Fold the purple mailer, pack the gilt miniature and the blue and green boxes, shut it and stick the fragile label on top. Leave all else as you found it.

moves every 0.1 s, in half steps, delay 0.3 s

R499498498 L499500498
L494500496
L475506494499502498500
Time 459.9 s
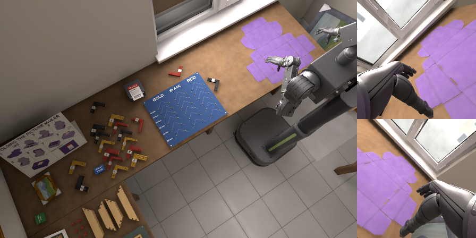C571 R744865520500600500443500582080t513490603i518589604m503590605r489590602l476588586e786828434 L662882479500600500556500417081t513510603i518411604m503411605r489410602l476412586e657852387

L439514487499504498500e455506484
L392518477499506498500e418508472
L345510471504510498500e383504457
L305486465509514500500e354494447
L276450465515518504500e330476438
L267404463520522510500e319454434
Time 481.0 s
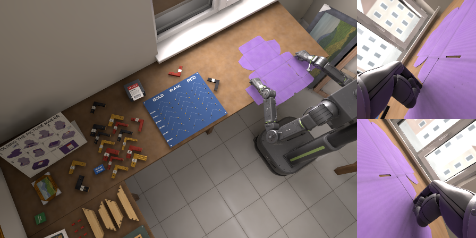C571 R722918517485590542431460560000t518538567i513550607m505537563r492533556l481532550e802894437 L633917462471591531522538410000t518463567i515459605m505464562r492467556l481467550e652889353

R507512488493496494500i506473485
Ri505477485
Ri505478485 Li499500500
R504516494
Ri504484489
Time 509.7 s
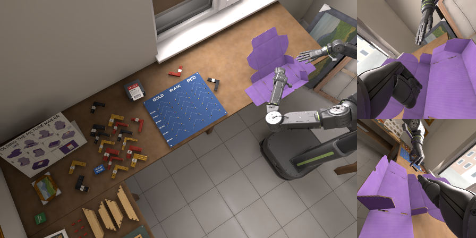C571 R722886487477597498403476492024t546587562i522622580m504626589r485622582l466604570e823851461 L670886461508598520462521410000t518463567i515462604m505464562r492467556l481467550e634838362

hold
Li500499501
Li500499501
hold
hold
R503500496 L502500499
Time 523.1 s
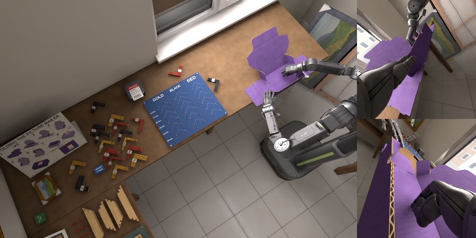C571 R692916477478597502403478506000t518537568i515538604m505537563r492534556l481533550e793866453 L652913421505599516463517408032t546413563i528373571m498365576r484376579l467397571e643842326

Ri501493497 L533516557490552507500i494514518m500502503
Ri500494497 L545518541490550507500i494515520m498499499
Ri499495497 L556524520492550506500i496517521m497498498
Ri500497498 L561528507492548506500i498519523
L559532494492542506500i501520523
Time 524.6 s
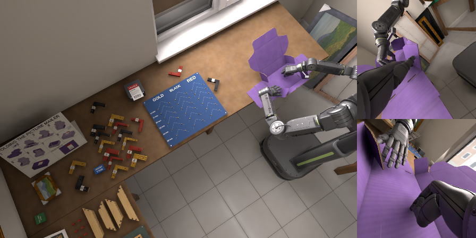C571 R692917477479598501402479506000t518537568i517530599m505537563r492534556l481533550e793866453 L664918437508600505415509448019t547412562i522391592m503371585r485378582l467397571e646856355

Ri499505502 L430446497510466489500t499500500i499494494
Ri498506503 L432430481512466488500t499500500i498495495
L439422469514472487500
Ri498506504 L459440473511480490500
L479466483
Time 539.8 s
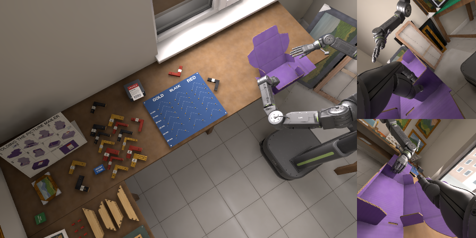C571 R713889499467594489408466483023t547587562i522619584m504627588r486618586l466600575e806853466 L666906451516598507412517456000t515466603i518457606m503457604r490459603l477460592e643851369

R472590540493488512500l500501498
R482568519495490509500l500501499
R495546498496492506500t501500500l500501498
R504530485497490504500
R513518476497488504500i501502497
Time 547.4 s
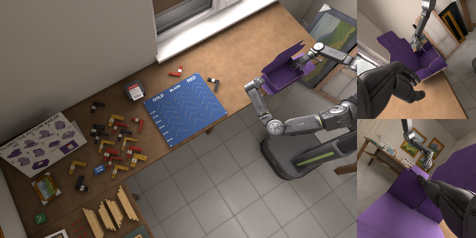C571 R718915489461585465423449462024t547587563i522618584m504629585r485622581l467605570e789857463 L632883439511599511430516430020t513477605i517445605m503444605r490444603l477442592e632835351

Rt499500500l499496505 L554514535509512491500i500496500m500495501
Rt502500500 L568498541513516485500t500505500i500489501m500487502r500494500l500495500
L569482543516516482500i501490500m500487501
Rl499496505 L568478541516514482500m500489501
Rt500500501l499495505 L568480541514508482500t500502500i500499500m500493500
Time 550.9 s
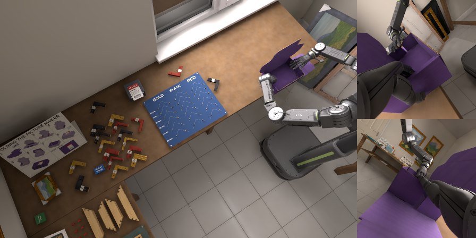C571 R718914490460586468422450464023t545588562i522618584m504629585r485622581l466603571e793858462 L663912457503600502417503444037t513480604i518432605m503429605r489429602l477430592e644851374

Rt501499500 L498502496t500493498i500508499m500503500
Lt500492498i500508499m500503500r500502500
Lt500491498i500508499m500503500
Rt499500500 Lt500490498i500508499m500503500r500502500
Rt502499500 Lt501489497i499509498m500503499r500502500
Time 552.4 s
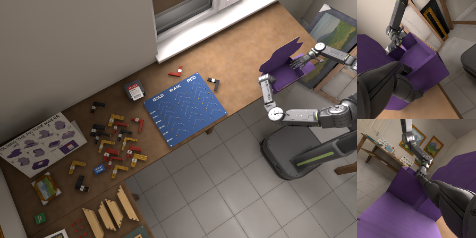C571 R718914490460586468422450463024t547587562i522618584m504629585r485622581l466605570e793858462 L662912456502600502417503444022t513472603i518439605m503437604r489437602l477430592e644851373

L497498499507500488500t503477490i500517495m500506499l500501500
Ri500504495 L493498499511500482500t503476489
Rl499499501 L492496497515500480500t503475489i499518495
Rt499500500 L494496496512502483500t503475489m500507498l500501500
Lt503476489i499519494m500507498r501504499
Lt503477489i500520494m501508498r501505499
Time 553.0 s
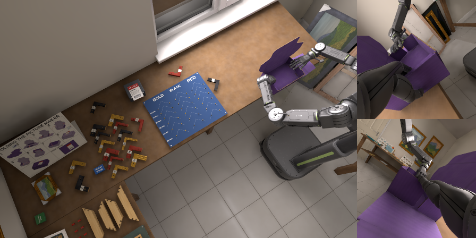C571 R718914490460586468422450464022t546587562i522616587m504629585r485622581l467603571e793858462 L662912456508600505417509445020t513471603i518440605m503438605r489438602l477431592e644851373

Rt501500501 Lt503477489i500520493m501508498l500502500
Rt503499501 Lt503476488i499520493r500504500
Rt502500501 Lt503474486i498519492m500506498r500504500l500502500
Rl501500501 Lt503473485i498519492m500506498l500503500
Rt501499500 Lt503472484r500503500
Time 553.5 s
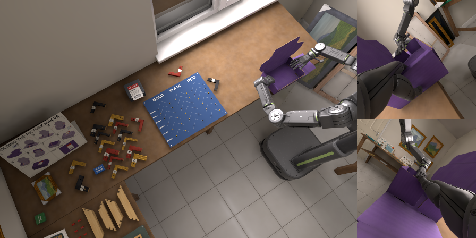C571 R718914490460586468422450464023t545588562i522618585m504629585r485622581l466603572e794858462 L661912456515598510418518446009t513466602i519445605m504443604r490442601l477432592e645853372

Rl501500500 L500498500501498497500t504472483i500518492m500505498r500503499l500504500
Lt504470482i501519492r500504499l500504500
Rt500500501l500499501 Lt505469481i501520491m500505498l500504500
Rt499501500 Lt505469480l500504500
Lt505468479i500521490m500506498r500504499
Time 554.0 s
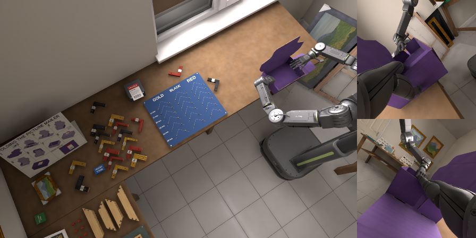C571 R718914490460586468422450463024t547587562i522618585m504629585r485622581l467604571e794858462 L661912456515598510417517447004t513464602i515449604m504447603r490446601l477434592e645852372

Rl499500499
Rt501500500 L502498499t503471482i498518492m500505499l499503500
L503502501498498501500t502475486i499516493m500503499r500503499
Rt499500500l499500499 L503504501497498504500t502479489i499514494m500502499
Rt497501500l499500499 L503508501496498506500t501482491i498512495m500501499l500502500
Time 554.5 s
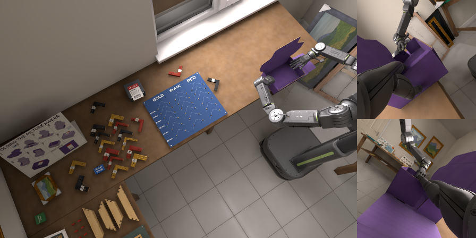C571 R718914490459586468422450463023t547587562i522618584m504629585r485622581l467603572e794858462 L661912456515598510417518446004t513464602i518449604m504447604r490446601l477437591e645853372

Rl499500498 L504510500496498506500t501484493i500511496r500502499
Rt499500500l499500498 L504514500494498507500t500486494i499510496m500501500
Rl499500498 L505518502494500507500t500487495m500500501
Rt502499500l499501497 L505520502494500507500t500488495r500501500
Rt501500500l499501496 L505522502493500508500i500509498
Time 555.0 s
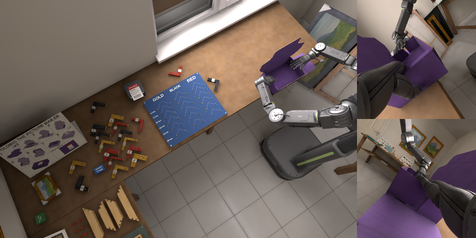C571 R718914490460586468422450463023t546588562i522618584m504629585r485622581l466603572e794858462 L661913456511599508417514446005t513465603i518449604m504447604r490446601l477440591e645852373

Ri501500500l499502496 L504520500493500508500t500488496i500508498m500501499
Rl500502496 L504520500493500508500i500507498
Rt502499501l501500501 Lt501487495r500501500
Ri500500499
L504514498l500499500
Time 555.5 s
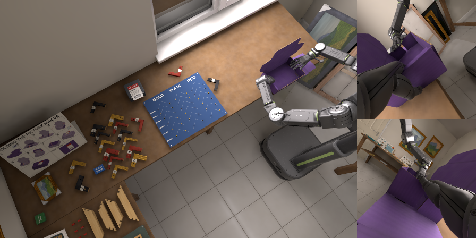C571 R718914490460586468422450463023t546588562i522618584m504629585r485622581l466604570e793858462 L661915457506600505417508445005t512466603i517449604m504447604r490446601l477440591e645852374

Rt502499500
Ri500504495
Rt501500500 Lt503485493i500505498l500502500
hold
Rt499500500 Lt502486494
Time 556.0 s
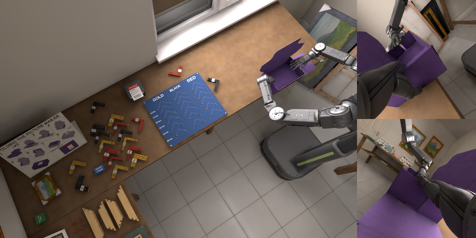C571 R718914489460586468422450464023t548587563i522616587m504629585r485622581l466604571e793858462 L661915457504600503417505445005t512466603i517450604m504447604r490447601l477440591e645852375

Rt500500499 L504510498t501493498i500503500l500499500
Rt499501500 L504504500496500502500t499500500i499500500
Rt498501500 L505500502495500504500t500501500i500499500m500499500r500499500l500497500
L504494503495500504500t500501500i500498500m500498500r500498500l500497500
L504492503494500505500t500501500i500497500m500497500r500497500l500497500
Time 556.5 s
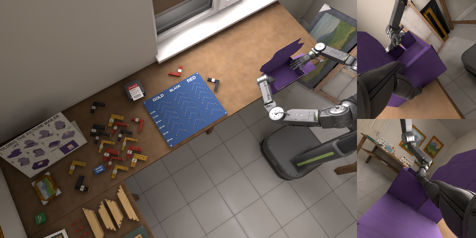C571 R718914489460586468422450463024t549586562i522618585m504629585r485622581l466604571e793858462 L661915457504600503417505445006t512466603i518449604m504447604r490447601l477441591e645852375

Rt499500500 L505492502494500505500t500502500i500497500m500496500r500496500l500496500
R514480502504500498500 L506494504494498507500t500514500i500490501m500490501r500490500l500492500
R533450513508502494500 L504498505494498507500t501523500i500485501m500485501r500487501l500487500
R561436527516506488500 L504500505494498507500i500485501m500486501r500487501
R588440538523510483500 L506500504495496509500t500511500i500492500m500493500r500493500l501496500
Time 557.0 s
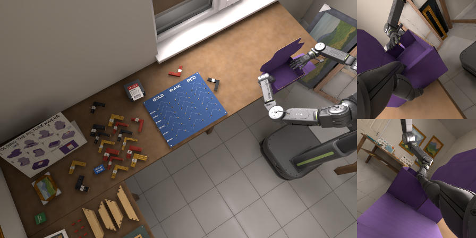C571 R718914490460586468421450464023t547587562i522618585m504629585r485622581l466604571e794858462 L661915458500600500417500445013t512470604i517446604m504444604r490444601l477436591e645851376

R598464545526512479500 L506500504497496508500t500503500m500499500l501501500
R595494542525510477500 L504502505497496508500l500503500
R566528529519508480500 L504506503496498506500l500502500e500494513
R532558512514504482500 L501512502l500501500
R494562492509502487500e480510500 L499516498
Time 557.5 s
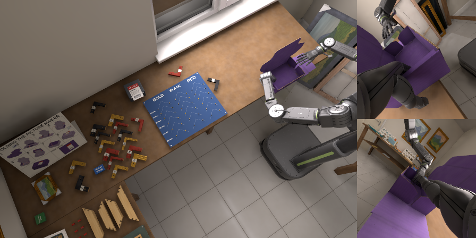C571 R730905496467592480416462462023t546587562i522618585m504629585r485622581l466604571e811854463 L662915459495600497418494443050t513492604i518430605m504429605r489429602l477425592e645850378

R462546476 L499524498i500499500
R447524467 L498526496i500498501m500499501
R444510464500502500500
R479492483498510505500 Li499496501m499498501
R532474512496520511500 Lt500500501m499497501
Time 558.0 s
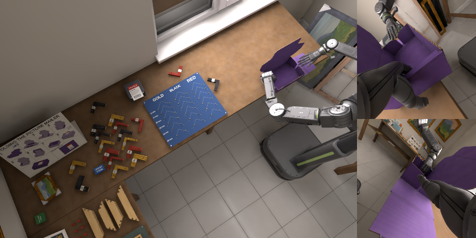C571 R736914498477597490411475462023t546587562i522618584m504629585r485622581l466604571e813853463 L663915460493600496419492442049t513492604i518431605m504430604r489429602l477427592e645850380

R558442535495524513500 Li499495501
R552410544496520511500i500502497m499499501
R526388545496512511500i500500499m499500501 Li499494501m499496501
R500376542497506508500e525454526 Lt500499500
R474396543498508505500i500499500 Li499493501
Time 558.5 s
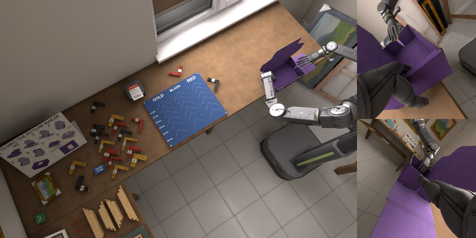C571 R735911497473596491409471470024t546587562i522618584m504629585r485622581l466604571e817854461 L663915460495600497418494443048t513492605i518432605m504431605r489429602l477427592e646850380

R451434547499514503500i500504495 Li499492501m499495502
R442470551498516501500
R443492553498516501500 Lt500499499
R448498553500514500500 Li500491500m500495501
R449502552501512502500i501502497r499499501 Lt500500499
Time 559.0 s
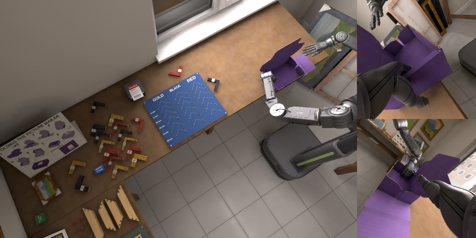C571 R735891506467594493408466478022t546587562i522616587m503629586r485622581l466604571e821847465 L663915460495600496418494443048t513492605i518432605m503431605r489429602l477427592e646850380

R460502541500510500500r498500500 Li500490500m500494501
R474502525i501500500r497500500 Lt500501500
R506504504502500499500r497501498 Li499490500
R543508480502492499500r497501498
R571510463500488500500i500500499r497501498
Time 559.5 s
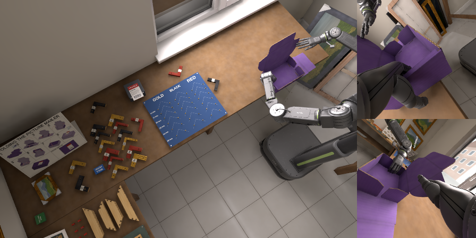C571 R725890516466594495407465487023t546587562i522618584m503629586r487621584l466604571e809847469 L663915460495600497418494442048t513491604i518431605m503430605r489429602l477427592e646850380

R586512453500484500500r497501497
R572510460500486500500r499503496e568492479
R545506474i500503496r501503497
Ri500505494 Li500492500m500497501
hold
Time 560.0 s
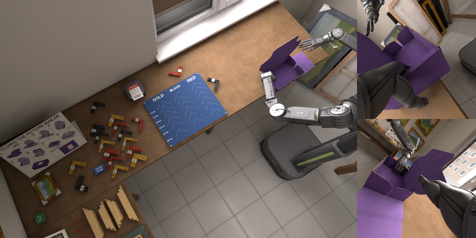C571 R733891512466594494408466482022t546587562i522616587m503629586r484620584l466604571e816847467 L662915460495600497419494442051t513492604i517429605m503428605r489429602l477427592e646850380

R502502499r500501498
Rr500500499
R507508497r500499501 Lm500497502
R536528479498504501500
R569552459498510501500
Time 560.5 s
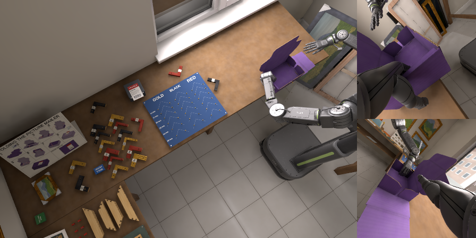C571 R738892509466594493408466479023t546587562i522618585m503629586r485623581l466604571e821846465 L662915460495600497419494442051t513492604i517429605m503428605r489429602l477427592e645850380

R595570443498514501500 Lm500497502
R605578436500514500500
R608578434498514501500
R608580434498514501500 Lm500497502
R604584434498516501500e565494430
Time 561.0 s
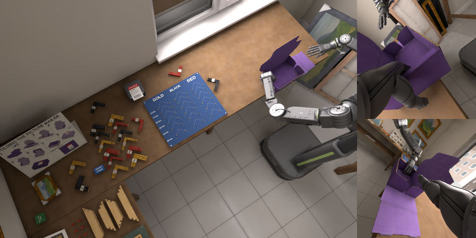C571 R747898504466594494408465483024t546587562i522618584m503629586r485622582l466604571e830847459 L663915460495600497418494442050t513492604i518430605m503429605r489429602l477427592e645850380

R593590434498520501500e550502428
R567602440499530503500e527524426
R535610448499540503500
R503602468499544503500 Li500491500
R480580490500542500500i500499500
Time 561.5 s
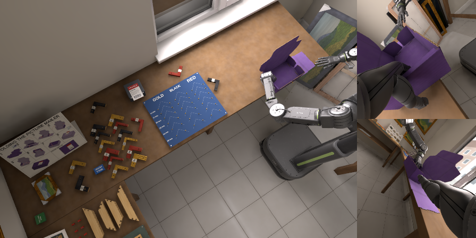C571 R769915490464593497407464494024t546587562i522618584m503629586r485622582l466604571e844847444 L663915460494600497419494442050t513492604i518430605m503429605r489429602l477427592e645850380

R461538516501534497500 Lm501498501
R455496536
R460450541499502494500i500504495
R469422539499486494500e518444571
R474406539499470489500m500501499e515430584
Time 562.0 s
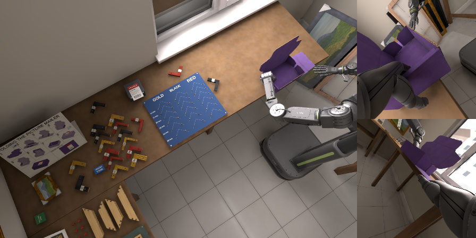C571 R771933485463592507409462519022t546587562i522616587m503629586r485622582l467604571e842857432 L663915460494600497419494442050t513492604i517430606m503429605r489429602l477427592e646850380

R473404537499460487500i501503496m500501499e502434585 Li500491499
R466404536499454487500e486448579
R456406534498454490500m500502498e472464573
R446410530498456492500i500503496m500501498 Li500491500
R434416524500458496500i500503495 Lm500498502
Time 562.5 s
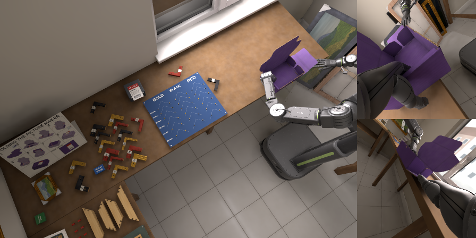C571 R764919492467594504406467510023t546587562i522618585m503628587r485621582l466604571e843847445 L663915460494600497419494442050t513492604i518430605m503429605r489429602l477427592e646850380

R422426517499462498500i500503496
R412436510499464503500m500503496
R403448501497468504500m501504495
R396458495498472505500i500499500m501504494
R394470490498474505500m500504493
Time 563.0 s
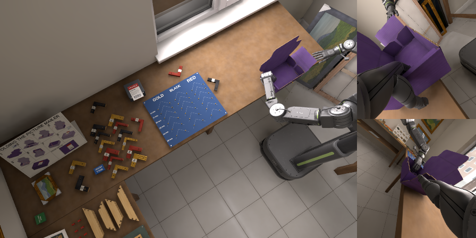C571 R753901498473596494406472481022t546587562i522618584m503626590r485622582l466604571e836843458 L663915460494600497419494442050t513492604i518430605m504429605r489429602l477427592e646850380

R399480487498478505500i500503496m500504493
R427488490498484505500m499504493 Li500490500
Rm499504492
Rm499504492 Li500490501
Rm500505491 Lm500499503
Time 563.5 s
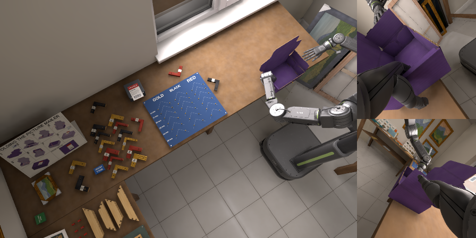C571 R733893497472595487413469463022t546587562i522616587m504627588r485622582l466604571e819847466 L663915460494600497419494442050t513492604i518430605m504429605r489429602l477427592e646850380

Ri500499500m500505491
Ri501502497m501500500
Ri501503496m500496507 Lm500499501
Rm500495509 Li500490499
R497504504i501504495
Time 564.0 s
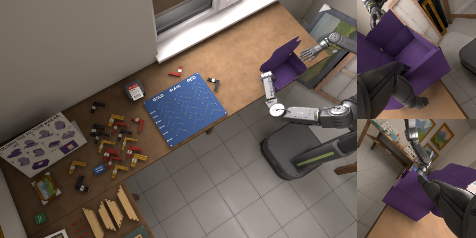C571 R728892496470594485415467460026t546587562i522618585m503634577r485622582l466604571e814848467 L662915460495600497419494442050t513492604i518430606m504429606r489429602l477427592e645850380

Ri501504494m500496506
Ri501503495 Li499490499
Ri500503495m500497504
Ri500502495m499495506 Li500490499
Ri500500499m499494507 Li500490499m500499501
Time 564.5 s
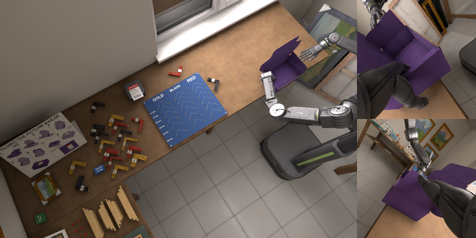C571 R728892496470594485415467460026t546587562i523619583m504632581r485622582l466604571e814848467 L662915460495600497419494442050t513492604i518430606m503429606r489429602l477427592e645850380

hold
Rt503498501i499498503m499497503 Li500490499
Rt516484510i498492510m499493508r501498502l500499501 Lm500500501
Rt518460525i497484515m499483514r502491508l502497504
Rt500437537i496475519m499472520r503484513l504494507
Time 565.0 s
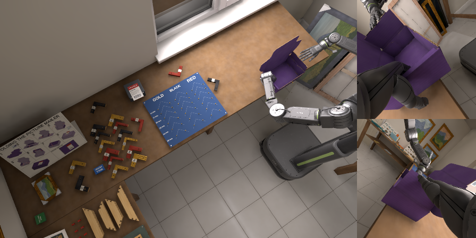C571 R728892497470594485415466460026t546587562i523620581m504631582r485622582l466604571e814848467 L663915460495600497419494442050t513492604i518429605m503429605r489429602l477427592e646850380

Rt463425533i496474517m499464519r503474516l507489511
Rt451439518i497482510m500472512r503479511l508488510
Rt465463503i498490504m500479506r502486506
Ri499496501m500484503 Lm500500502
Rt492494498m500487502l501498501
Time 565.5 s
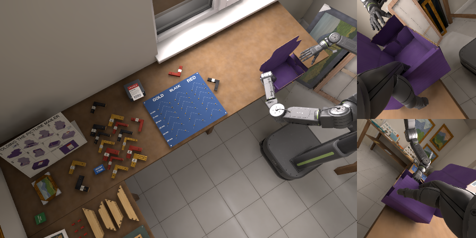C571 R728892496470594485415466460064t553526600i519598600m503608600r488604596l471597578e814848467 L663915460494600497419494442051t513492604i518429605m503429605r489429602l477427592e646850380

Ri500501500m501491501l501499501
Rl501498501
Ri500503499m501493501l501499501
Rm501496501l500501500 Li500490500m500501502
Rm501498501l500501500
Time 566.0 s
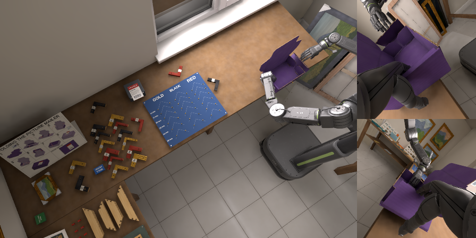C571 R728892497470594485415467460080t514490603i517586605m503589605r490591602l476588585e814848467 L663915460494600497419494442050t513492604i518429605m503429605r489429602l477427592e646850380

Rm501500501
hold
Rm500501501
Rm500501500
Rm500501500
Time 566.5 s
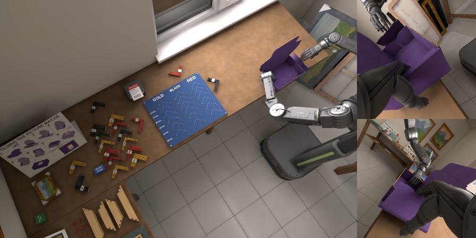C571 R728892497470594486415467460080t513490603i517586605m503585606r490591602l477588586e814848467 L663915460494600497418494442050t513492604i518430605m503429605r489429602l477427592e646850380

R498502501500500500500t500503501i500501500m500497500r500496500l500498501
R496508502496504511500 Li500489500
R496516502489508525500
R497524504486512535500i501500500m500497500e497532475 Lm500501502
R495528504483512539500t500503500i500499500m500500499r500497500l500501500
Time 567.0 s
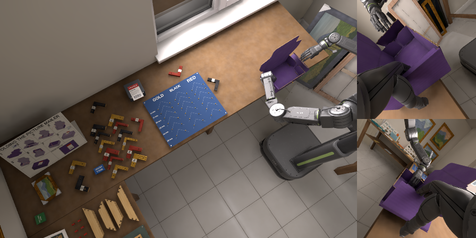C571 R728893497470594486415467460080t513490603i517586605m503588606r490589602l477587586e814848467 L663915460494600497418494442050t513492604i518430605m503429605r489429602l477427592e646850380

R495530504484514541500t500505501r500496500l500497502 Lm500501502
R493530503485514538500t500510502i500496501m500498500
R489530501488514532500t500507502m500498501
R486528498490514522500i500497501
R484528494494514516500t500503500i499496501m499498500r500498500l500498501
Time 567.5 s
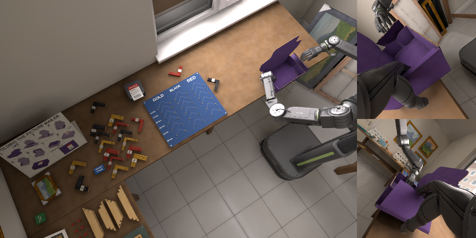C571 R727896497449584480422445469079t513495605i518587605m504587605r490584602l476586587e813854462 L663915460494600497419494442050t513492604i518430605m503429605r489429602l477427592e646850380

R482528495495512509500t500503500i499496501
R482524495500508500500t500504500i500496501m500498500
R480522496503504488500t500504500i500495501m500498500r500499500
R479518497506502480500t500505500i500494502
R479514499507502477500t500505499i499493501m500497500r500499500
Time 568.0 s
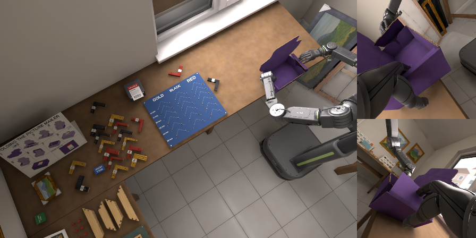C571 R724901496434572480430431480068t513504606i517585606m503585605r490581602l477581589e809860457 L663915460494600497418494442050t513492604i518430605m503429605r489429602l477427592e646850380

R481506498507500477500t500506499i499493501m500497500r500499500l500499500
R482500495507500477500t500506499i499492500m500497500r500498500l500498501
R483494492505500478500t500501499m500497500r500495500l500497501
R483492492506500480500t500496500i499497500m500498500 Li500488499
R486496493504500485500t500501499i500492500m500493500r500496500l500497501
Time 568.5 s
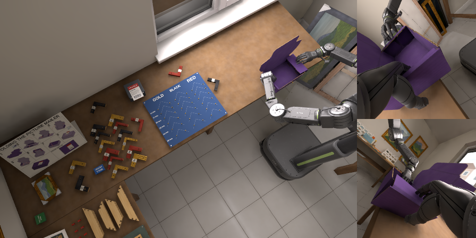C571 R721904495442580484423440479057t513511606i518581606m503581605r490580602l477580590e808860458 L663915460494600497419494442050t513492604i518430606m503429605r489429602l477427592e646850380

R489500496t500493499i500496499
Ri500496499 Lm500501501
Rm500495500
hold
Ri500498500m500495501 Li501490499
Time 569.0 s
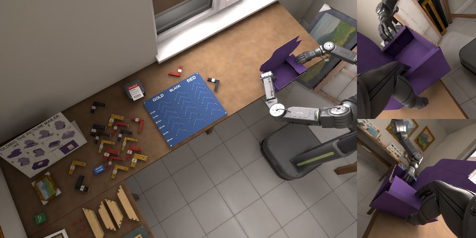C571 R719902494452586486417450477051t513512605i518575606m503577605r490575602l476576591e810857460 L663915460494600497419494442051t513492604i517429605m503429605r489429602l477427592e646850380

R496500500497498504500t500498500i500499500m500496501r499501500
R488492497495492518500
R479484492491488524500t500500501i500499500m500495500r500500501
R470480488492484521500t500501500r500499500e464506504 Li501490500
R464482484498484510500t500499500i500502500m500498500r501500500e467496513
R460486481502484495500t500499500m501500500r500501500 Li501491500
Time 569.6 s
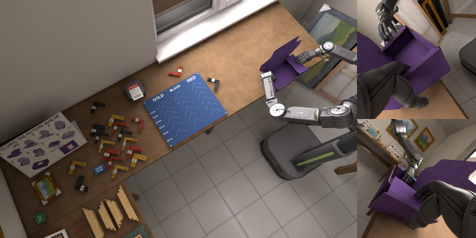C571 R718902494449585485418447477056t513505604i518573605m503574605r489575602l476576591e809858460 L663915460494600497419494442051t513492604i518429605m503429605r489429602l477427592e646850380

R463492482507486481500m500502500r500501500
R474496486512486470500
R483502492518486463500m500502500 Li500491500m500501502
R491506495521488459500t500501500m500502500
R497514495520490458500t500502500i500497500m500499500r500498500l500499500
